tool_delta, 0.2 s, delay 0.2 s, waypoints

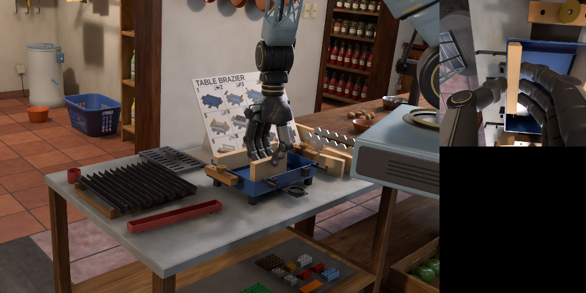R 164 473 1280, 4 100 -3, -66 5 75, 15, tips 0 -20 175, 30 18 178, 0 18 178, -30 18 178. Base. Camera 599, 2 33 94, 100 -5 0

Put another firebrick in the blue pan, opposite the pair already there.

R503497523500502501486t500516494i500489496m500490497r500489496 B500500500
